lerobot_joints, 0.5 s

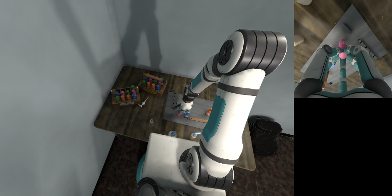R joints -4 33 130 0 18 18, 442 26 109, 0 0 -100, 97 -25 0, 18, tips 0 -17 146, 16 -5 146, 10 14 146, -10 13 146, -16 -5 146. Torso joints 742. Base. Camera 9 201 923, 51 10 -86, 20 -98 0
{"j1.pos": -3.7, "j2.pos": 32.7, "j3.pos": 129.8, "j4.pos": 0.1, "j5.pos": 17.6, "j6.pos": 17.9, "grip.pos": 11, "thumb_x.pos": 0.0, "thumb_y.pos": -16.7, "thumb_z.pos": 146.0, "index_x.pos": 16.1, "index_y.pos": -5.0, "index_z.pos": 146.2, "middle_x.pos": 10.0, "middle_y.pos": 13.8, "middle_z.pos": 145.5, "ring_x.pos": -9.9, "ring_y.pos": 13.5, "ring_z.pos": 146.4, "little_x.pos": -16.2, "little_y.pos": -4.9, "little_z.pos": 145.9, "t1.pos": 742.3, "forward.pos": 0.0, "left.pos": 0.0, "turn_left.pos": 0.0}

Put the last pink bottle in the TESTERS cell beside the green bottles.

{"j1.pos": -9.6, "j2.pos": 23.8, "j3.pos": 128.7, "j4.pos": -0.2, "j5.pos": 27.6, "j6.pos": 12.8, "grip.pos": 2, "thumb_x.pos": 0.0, "thumb_y.pos": -5.0, "thumb_z.pos": 140.0, "index_x.pos": -1.9, "index_y.pos": 0.0, "index_z.pos": 136.2, "middle_x.pos": 0.5, "middle_y.pos": 0.4, "middle_z.pos": 135.7, "ring_x.pos": 1.4, "ring_y.pos": -2.4, "ring_z.pos": 135.6, "little_x.pos": 0.4, "little_y.pos": 0.4, "little_z.pos": 135.6, "t1.pos": 742.3, "forward.pos": 0.0, "left.pos": -0.1, "turn_left.pos": 0.0}
